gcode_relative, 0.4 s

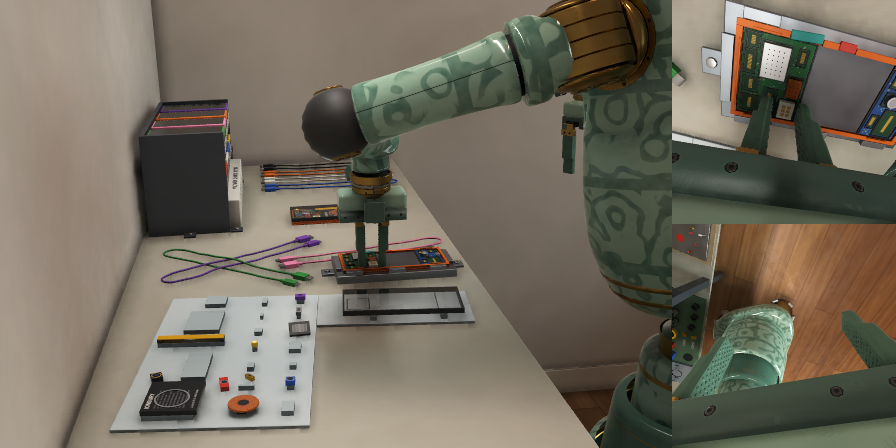R 379 -255 889, -1 0 -100, 0 -100 0, 110. L 472 229 792, 0 1 -100, -57 -82 -1, 24. Base. Camera -504 1121 1285, 73 -61 -31, -65 -76 -3

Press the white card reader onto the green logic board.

T2 G91 G1 X0.0 Y-0.4 Z4.5 A0.0 B0.0 C0.0 S28.8
